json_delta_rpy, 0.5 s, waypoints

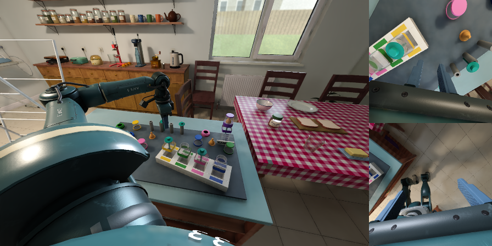R 393 -276 476, 0 0 -100, 0 -100 0, 110. L 364 483 168, 0 0 -100, 39 92 0, 31. Base. Head 46 36. Camera 90 63 531, 56 58 -59, 72 -69 0

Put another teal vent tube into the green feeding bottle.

{"right": {"position": {"x": 0.1, "y": 0.0, "z": 0.0}}, "left": {"position": {"x": 66.3, "y": 125.4, "z": -43.4}, "rotation": {"roll": 0.2, "pitch": -0.3, "yaw": 0.5}, "grip": 0.29}}
